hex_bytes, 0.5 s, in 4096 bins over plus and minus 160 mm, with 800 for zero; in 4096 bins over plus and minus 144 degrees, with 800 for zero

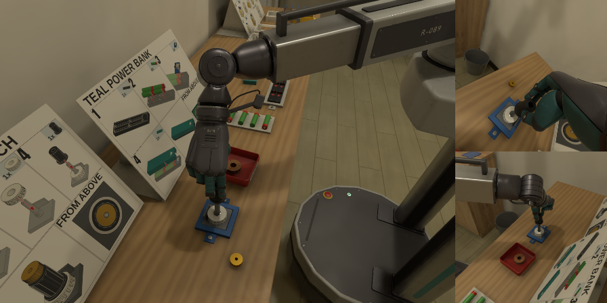R -15 437 365, 0 100 0, -10 0 -100, 21, tips 15 28 122, 24 63 123, 6 64 123, -8 29 64, -17 31 57. Camera 1358, 1 68 73, 100 -1 0

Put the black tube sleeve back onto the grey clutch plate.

7EA81B8BC800800800EE8800800800800800800800800800800800800800800800
